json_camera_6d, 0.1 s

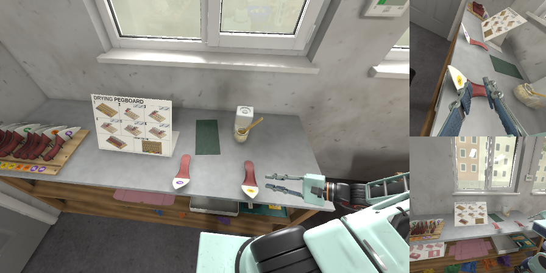R 277 188 698, -78 -1 63, -3 -100 -5, 28. Base. Head 6 49. Camera 762, 0 -66 -75
{"arm": {"position": [0.277, 0.188, 0.698], "rotation": [-0.628, 0.060, -0.776, -0.033, -0.998, -0.050], "gripper": 0.028}, "base": [0.000, 0.000, 0.000], "head": [0.101, 0.852]}

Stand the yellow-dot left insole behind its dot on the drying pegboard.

{"arm": {"position": [0.277, 0.238, 0.694], "rotation": [-0.544, 0.092, -0.834, 0.035, -0.991, -0.132], "gripper": 0.028}, "base": [0.000, 0.000, 0.000], "head": [0.098, 0.850]}
